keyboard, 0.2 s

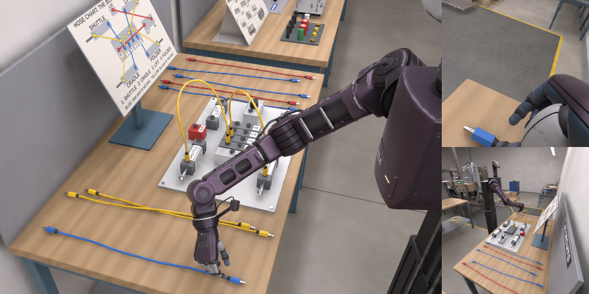R 3 931 648, 42 90 -6, -29 7 -95, 12, tips 12 22 104, 13 56 105, 6 37 62, -8 34 56, -18 33 50. Base. Camera 1839, 0 64 77, 100 1 0

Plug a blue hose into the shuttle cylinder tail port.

> d8 f14 s2 z3 thumb 0 -1 0 index 1 2 0
